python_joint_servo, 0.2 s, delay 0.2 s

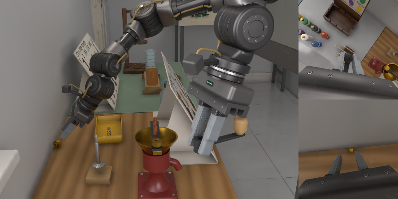R joints 74 31 -110 68 -30 -33 -55, 723 -329 66, 63 -14 -76, -12 -99 8, 40. L joints 125 40 -124 133 -68 -8 9, 478 296 317, 35 7 -94, 19 -98 0, 23. Torso joints 772. Base. Camera 683 793 618, -21 -90 -38, -97 24 -3
right.servo_j([1.292, 0.542, -1.917, 1.189, -0.529, -0.571, -0.968])
right.gripper.move(0.040)
left.servo_j([2.176, 0.706, -2.167, 2.328, -1.189, -0.147, 0.152])
left.gripper.move(0.023)
torso.move(0.772)
base.move(0.000, 0.000, 0.000)

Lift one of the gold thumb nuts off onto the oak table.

right.servo_j([1.252, 0.547, -1.916, 1.140, -0.423, -0.572, -0.920])
left.servo_j([2.168, 0.704, -2.170, 2.327, -1.187, -0.156, 0.153])
left.gripper.move(0.000)
torso.move(0.776)
